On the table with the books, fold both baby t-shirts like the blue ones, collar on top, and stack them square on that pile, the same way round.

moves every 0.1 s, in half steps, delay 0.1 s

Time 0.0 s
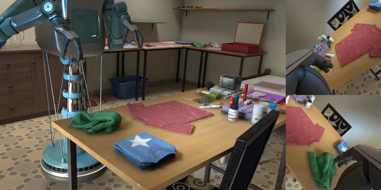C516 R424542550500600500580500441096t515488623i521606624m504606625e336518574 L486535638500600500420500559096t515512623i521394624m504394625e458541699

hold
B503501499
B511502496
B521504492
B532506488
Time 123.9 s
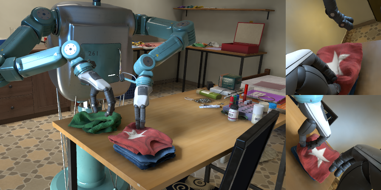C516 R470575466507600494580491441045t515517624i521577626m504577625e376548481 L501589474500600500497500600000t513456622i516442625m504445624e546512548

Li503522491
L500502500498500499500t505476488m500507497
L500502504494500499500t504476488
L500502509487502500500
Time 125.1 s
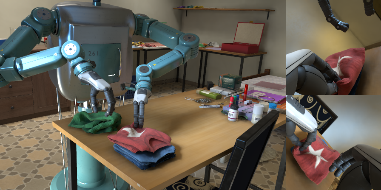C516 R470575466507600494580491441045t515517624i521577626m504577625e376548481 L501591478500593463501537593000t510452621i521446625m504445625e554528561

L502514510472504502500m501508496e502548537
L500516509473504500500e498546535
L500516509475504501500e496544531
L501514507479504501500
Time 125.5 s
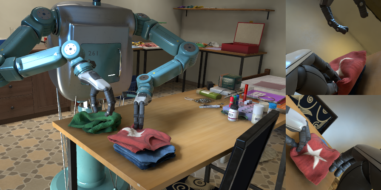C516 R470575466507600494580491441045t515517624i521577626m504577625e376548481 L501594479498583444503556583000t510452621i522446625m504445625e555541570

L500510504484504501500
L501506503491502500500
L499502502496500500500
L500500500
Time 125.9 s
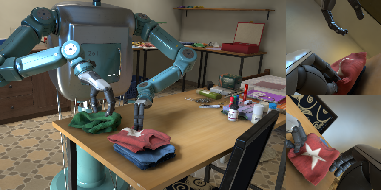C516 R470575466507600494580491441045t515517624i521577626m504577625e376548481 L501595480496577436505564577000t510452621i522446625m504445625e554544573

hold
hold
L501500498500502500500
L504500496
L509500491500502500500
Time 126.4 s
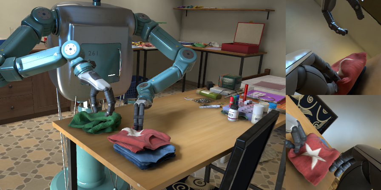C516 R470575466507600494580491441045t515517624i521577626m504577625e376548481 L501595480496577436505564576000t510452621i522446625m504445625e555544573

L510500489500504500500
L512498486500506500500
L514498485500508500500
L514498485500508500500
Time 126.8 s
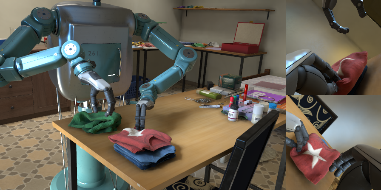C516 R470575466507600494580491441045t515517624i521577626m504577625e376548481 L502595478494577436507564576000t510452621i522446625m504445625e555544573

L514498485500506500500
L512500486500506500500
L511500487500506500500
L509500491
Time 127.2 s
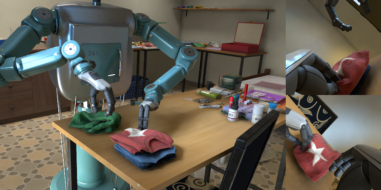C516 R470575466507600494580491441045t515517624i521577626m504577625e376548481 L505595474491577436512564576000t510452621i522446625m504445625e556542573

L505500494500502500500
L502500496
hold
hold
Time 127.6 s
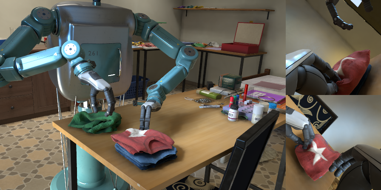C516 R470575466507600494580491441045t515517624i521577626m504577625e376548481 L506595473490577437513564576000t510452621i522446625m504445625e556542573

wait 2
L500496500500498500500
L501490498e502488492
L502488496500496500500
L500488496500494500500
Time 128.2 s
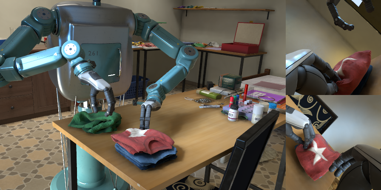C516 R470575466507600494580491441045t515517624i521577626m504577625e376547481 L507593473490577436512564576000t510452621i522446625m504445625e556540572

L501494494500494500500
L502496492500494500500
L504498491500492500500
L504498491500492500500
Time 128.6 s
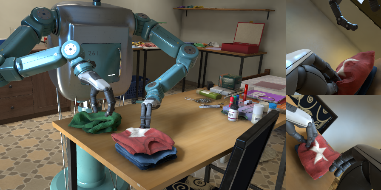C516 R470575466507600494580491441045t515517624i521577626m504577625e376548481 L507592472493577436508564576000t510452621i522446625m504445625e555540570

L505500489500490500500
L505500489500490500500
L504500491500492500500
L504500491500494500500
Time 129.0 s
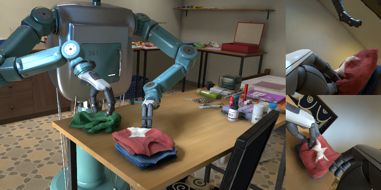C516 R470575466507600494580491441045t515517624i521577626m504577625e376548481 L508592470497577436503564577000t510452621i522446625m504445625e554541569

L504500493
L503500495500496500500
hold
hold
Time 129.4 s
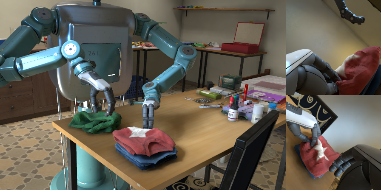C516 R470575466507600494580491441045t515517624i521577626m504577625e376548481 L509592468500577436500564577000t510452621i522446625m504445625e553541568

hold
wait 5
L498504504500502500500
L498506508500504500500
L496508512500506500500
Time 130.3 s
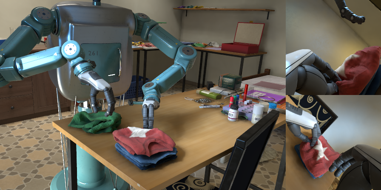C516 R470575466507600494580491441045t515517624i521577626m504577625e376548481 L509592468499577436501564577000t510452621i522446625m504445625e553541568

L496506512
L497504510500502500500
L499502506
L499500506503500499500t507486494i498514494m500506497
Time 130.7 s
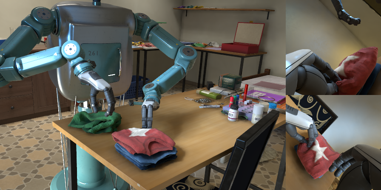C516 R470575466507600494580491441045t515517624i521577626m504577625e376548481 L508593471497577436503564577000t510452621i522446625m504445625e554542570

Lt506501500i499504498m500501499
L498498504503500499500t505513503i500495500m500495500e505488494
L500498504504500500500t506513504i500497500m500498500
L500496504506500501500t506518503i500491500m500493500
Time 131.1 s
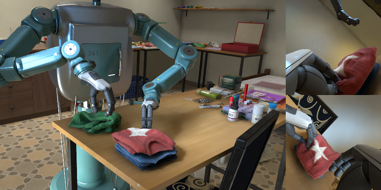C516 R470575466507600494580491441045t515517624i521577626m504577625e376548481 L508593472498578437503563578000t513459623i521444625m504443625e555540569

L500496504506500501500t502508501i500496500m500497500
L500498504507500499500t500508500i500492500m500493500
L500498504507500499500t499501500i500497501m500498501
L500496504507500499500t499506500i500493500m500493500
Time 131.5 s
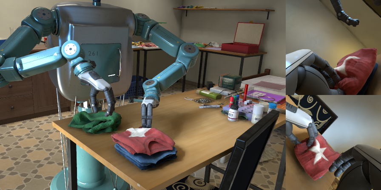C516 R470575466507600494580491441045t515517624i521577626m504577625e376548481 L508593473498581441503559581019t516471624i521436625m504436625e556538569

L499496506507500499500t500502500i500498500m500497500
L501496507509500500500t500506500i500494500m500493500
L502496510509500500500t500502500i500498500m500498500
L500494513509500500500t500505500i500495500m500495500
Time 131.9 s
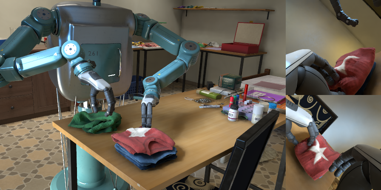C516 R470575466507600494580491441045t515517624i521577626m504577625e376548481 L508592475498584446503554584029t515475624i521431625m504431625e557534568

L500490518512500499500t500502500i500498500m500499500
L500488527516500499500t500504500i500496500m500497500
L500486531516500499500i500498500
L501484534518500500500t500503500i500498500m500497500
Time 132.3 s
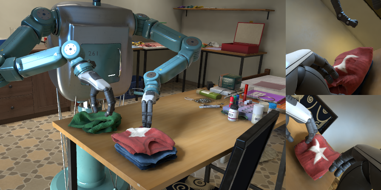C516 R470575466507600494580491441045t515517624i521577626m504577625e376548481 L508590480498589454504546589036t515479624i521427625m504428625e560528568

L503482535519500498500i500498500e513450500
L502478537519500498500e513446500
L503478539519500498500t500502500m500499500e513446502
L505476543521500499500i500499500m500499500
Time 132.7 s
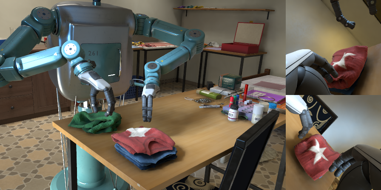C516 R470575466507600494580491441045t515517624i521577626m504577625e376548481 L508586488499594466504534594040t515481624i521425625m504425625e563518569

L505472543521498499500i500499500m500498500
L504472547522496500500m500499500
L504472545521496499500t500501500i500499500m500499500
L504474540518498500500
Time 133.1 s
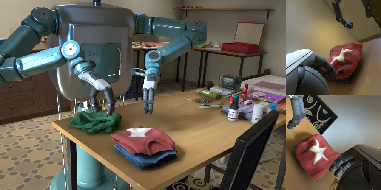C516 R470575466507600494580491441045t515517624i521577626m504577625e376548481 L509581498500598480502520598043t515482624i521424625m504424625e565508571

L505478534516498499500
L504484524513498500500
L501490516
L500496509504500500500
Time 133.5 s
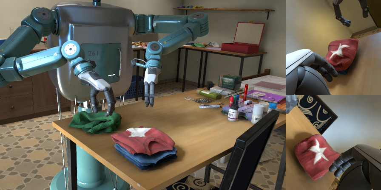C516 R470575466507600494580491441045t515517624i521577626m504577625e376548481 L510577505500600490501510600044t515483624i521424625m504423625e566502573

L501498503
hold
hold
hold
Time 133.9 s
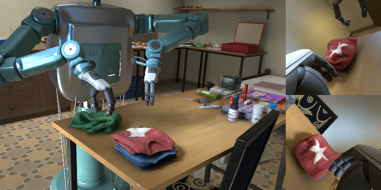C516 R470575466507600494580491441045t515517624i521577626m504577625e376548481 L510576505500600492501508600044t515483624i521424625m504423625e566501573

R500500500502498501500 L500500500
R502500501502494501500t500499500i500501500m500501500 L502500501
R502502501500490500500 L504500502500498500500
R504502502500486500500t500498500i500502500m500502500 L504500502498496499500
R504502504502480501500 L503500504497494501500
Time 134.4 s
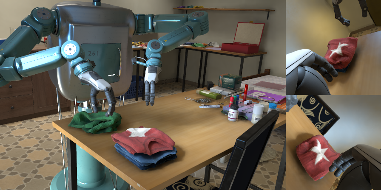C516 R470575466507600495583491445047t515516624i521578626m504578625e375547481 L511576506500600491500509600044t515483624i521424625m504423625e566501573

R506502505501476503500t500498500i500502500m500502500 L504500504e499498502
R506504505501472503500t500498500i500502500m500502500 L507498504498494499500
R508504506501470503500t500498500 L507498504498494499500t500499500i500501500m500501500
R509502504501468503500t500497500i500503500m500503500 L508500506500492500500
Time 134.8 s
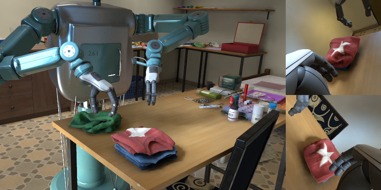C516 R471576468506600497592493461051t515514624i521580626m504580625e375545480 L512576506501599490496510599044t515483624i521424625m504423625e566501574

R512504508501464503500m500502500 L508500506497492501500
R512506508501462503500t500496500i500504500m500503500 L508500506497492501500
R512506508501462503500t500498500i500502500 L509500504498492499500i500501500
R512504508501462503500t500496500i500504500m500504500 L509500504498492499500
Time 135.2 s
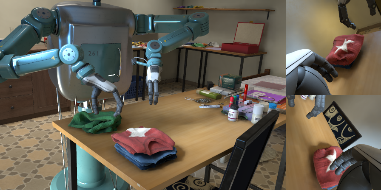C516 R473577469504600499599496486057t515511625i521583626m504583625e378543478 L513576508501599489490512599042t515482624i521424625m504424625e567503576

R509506509501460503500i500502500 L508498506498492499500
R511508510501460503500t500496500i500504500m500504500 L510498507498492499500t500499500m500501500
R512508508501462503500 L510500507498492499500
R512508508498462504500t500496500i500503500m500503500 L508502506500492500500
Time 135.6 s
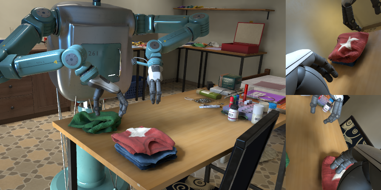C516 R476578471502600501599498515065t515507625i521587626m504587625e383542476 L515576509502599487484513598041t515482624i521425625m504425625e568504577

R512508508498464504500i500503500m500503500 L507500504500492500500i500501500
R511508510499466502500t500497500m500503500 L505500503498494499500
R510508507500468500500t500497500i500503500m500503500 L504500504498494499500
R510508507500472500500 L504500504
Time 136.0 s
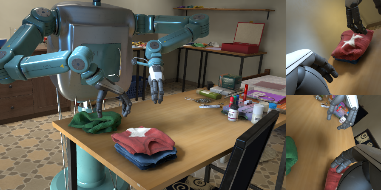C516 R478580473501600500592499540072t515504625i521590626m504590625e389542475 L517576510503599487479514597040t515481624i521426625m504425625e568505577

R510510507499476502500t500498500m500502500 L504500504500496500500
R510514507499478502500 L503500504500496500500
R511520505500478500500t500498500i500502500 L504500502500496500500
R512528504500478500500 L502500501500496500500
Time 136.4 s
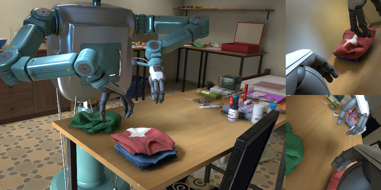C516 R480582474500600500583500556076t515502625i522592626m504592625e394543475 L518576510504599486476514596040t515481624i521426625m504425625e568505578

R514534503500478500500m500501500 L504500502500496500500
R515538501500480500500 L501500503500496500500
R517540502500482500500t501499500m500502500 L502500501500496500500
R515538501500484500500 L502500501
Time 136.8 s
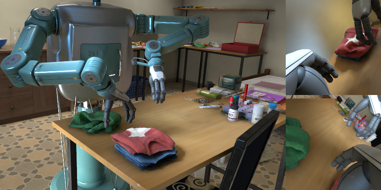C516 R483589475500600500574500567078t515500625i522593626m504593625e400545476 L518576511504599487474514596040t515481624i521426625m504425625e568505578

R512532499498486499500 L502500501500498500500
R509524500498490499500 L501500503500498500500
R506516501500494500500 L500500500500498500500
R502508501
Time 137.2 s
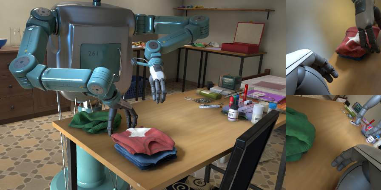C516 R485596475500600500567500574080t515499625i522593626m504594625e406547478 L518576511504599487472514595040t515481624i521426625m504425625e568505578

L500500500
R500500500
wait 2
R501502498
R502506496
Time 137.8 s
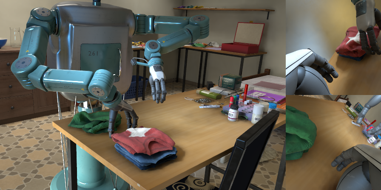C516 R486596475500600500567500575080t515499625i522593626m504594625e406547478 L518576511504599487472514595040t515481624i521426625m504425625e568506578

R504508493
R504508491
R504504491
R505500494
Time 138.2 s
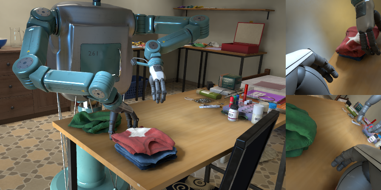C516 R486598473500600501567500575080t515499625i522593626m504594625e408547478 L518576511504599487472514595040t515481624i521426625m504425625e568505578

R505498494
R506500492
R507500490
R509498491
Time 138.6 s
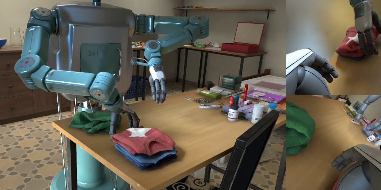C516 R487598472500600501566499575080t515499625i522593626m504594625e410546478 L518576511504599487472514595040t515481624i521426625m504425625e568505578

R509498491
R508500493
R506500492
R506498492
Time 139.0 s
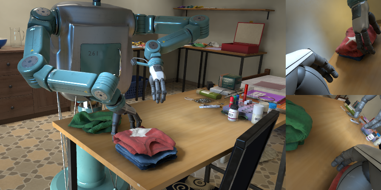C516 R489598470500600501566499575080t516499625i522593626m504594625e412545478 L518576511504599487472514595040t515481624i521426625m504425625e568505578

R506498492
R507500495
R504500496
R504500496
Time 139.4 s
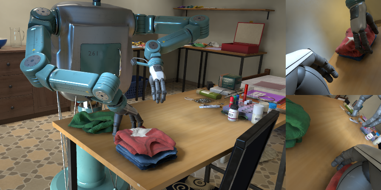C516 R491598469500600501567499575080t516499625i522593626m504594625e414545478 L518576511504599487472514595040t515481624i521426625m504425625e568505578

hold
R502500496
hold
hold
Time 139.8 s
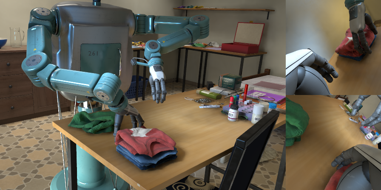C516 R491598468500600500567500575080t516499625i522593626m504594625e415544478 L518576511504599487472514595040t515481624i521426625m504425625e568505578

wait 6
R496498504
R491498509t499501500m500499500
R484498514t500504500i499499500
R479496516t500511501i499495501m500496500
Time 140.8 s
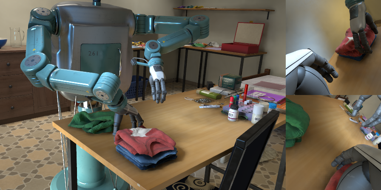C516 R490597469500600500567500575079t515500625i522593626m504594625e412545478 L518576511504599487472514595040t515481624i521426625m504425625e568505578

R476494517t500518501i499489501m501493500e465500494
R476494517t501522499i500485500m501491499
R475492514t501517498m500493499
R472488511t499490499i501508499m500499500
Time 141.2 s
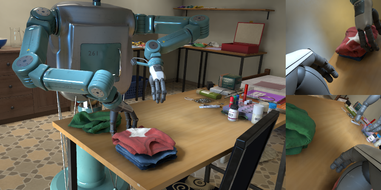C516 R485596473500600500567500575049t516520625i521580627m504586625e405546477 L518576511504599487472514595040t515481624i521426625m504425625e568505578

R470482507503500499500t499495500i500499499m500500501
R468478506504500496500t499492500i500500499m500496501
R464472504506502496500t500495500i500499499m500498500
R463468502506502496500t500498500i500499500m500498500
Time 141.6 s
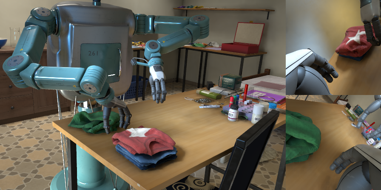C516 R478592474502600502567497574052t515515624i521580625m504583625e396545476 L518576511504599487472514595040t515481624i521426625m504425625e568505578

R462468501507502495500m500498500
R462468499507502495500t500503500i500497500m500497500
R463468497505502494500t500501500i500499500m500498500
R468470497504502496500t500507500i500496500m500498500
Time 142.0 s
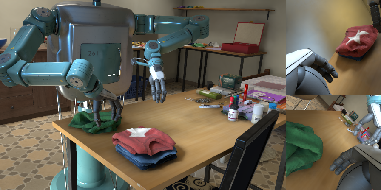C516 R470585475506600506568491573052t515513625i521579625m504581625e387544476 L518576511504599487472514595040t515481624i521426625m504425625e568505578

R471474499506500496500t500502500i500498500m500498500
R476478499506500496500t500504500i500496500m500495500
R483484498t500500499i500499500m500498500
R489490499t500508499i500495499m500498499
